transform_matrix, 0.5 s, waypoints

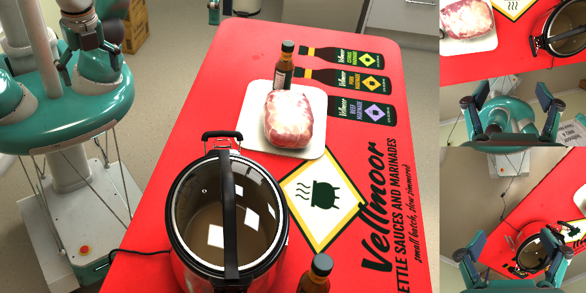R 437 33 407, 0 0 -100, 0 100 0, 96. L 410 383 439, 20 -11 -97, 59 -78 21, 85. Camera 1233 -159 970, -59 40 -70, 53 85 3
right matrix: -1.000 0.000 -0.001 0.437 0.000 1.000 0.000 0.033 0.001 0.000 -1.000 0.407; gripper: 0.096
left matrix: 0.785 0.585 0.203 0.410 0.612 -0.784 -0.107 0.383 0.096 0.208 -0.973 0.439; gripper: 0.085

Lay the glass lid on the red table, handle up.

right matrix: -1.000 0.000 -0.001 0.438 0.000 1.000 0.000 0.033 0.001 0.000 -1.000 0.407
left matrix: 0.275 0.874 0.401 0.487 0.955 -0.200 -0.218 0.338 -0.110 0.443 -0.890 0.416; gripper: 0.082
